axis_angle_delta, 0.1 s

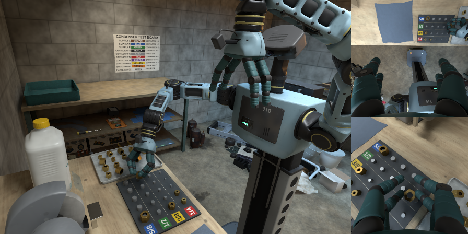R 581 -135 74, 47 43 -77, 66 -75 -1, 18, tips 19 -17 131, 19 17 131, -19 19 132, -19 -19 132. L 443 158 452, 0 0 -100, 0 -100 0, 112, tips 19 66 131, 19 -66 131, -19 -66 131, -19 66 131. Base. Camera 819 489 581, -49 -78 -38, -86 52 5

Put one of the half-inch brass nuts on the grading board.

right position: 0.1 7.0 0.1; rotation: 0.05 -0.05 -1.00 6.5; gripper: 1.9; thumb: 0.0 0.0 0.0; index: 0.0 0.1 0.0; middle: 0.0 -0.2 -0.1; ring: 0.0 0.2 0.0
left position: 0.0 0.0 0.0
base: 0.0 0.0 0.0
